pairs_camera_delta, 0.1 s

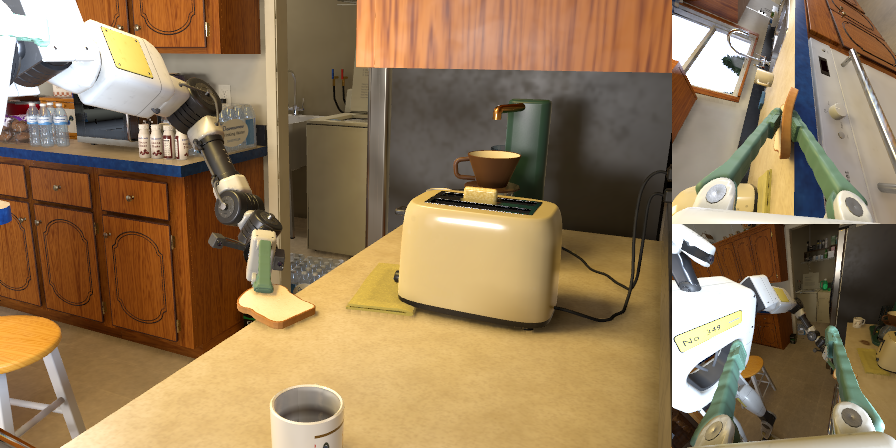R -390 -207 681, -3 -20 98, 100 -5 2, 124. L -131 122 1126, 13 42 -90, -19 90 39, 7. Camera 443, 1 -96 -26

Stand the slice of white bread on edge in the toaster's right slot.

R: position x=+0 y=+0 z=+0 | L: position x=+3 y=-14 z=-6 rotation rx=+6.3 ry=-1.8 rz=+6.8 grip=+1
